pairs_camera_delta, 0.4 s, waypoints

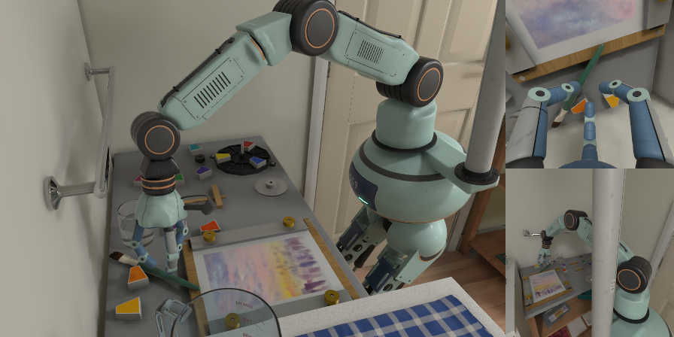R -170 180 748, 0 95 33, -50 28 -82, 33, tips 0 -25 146, 21 12 146, -21 12 146. Base. Camera 1425, 0 -86 -51

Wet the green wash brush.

position x=-2 y=+36 z=+26 rotation rx=+0.5 ry=+0.2 rz=+0.3 grip=-1 thumb thumb_x=+0 thumb_y=+0 thumb_z=+1 index index_x=+0 index_y=+0 index_z=+1 middle middle_x=+0 middle_y=+0 middle_z=+0 | base forward=+0 left=+0 turn_left=+0.0
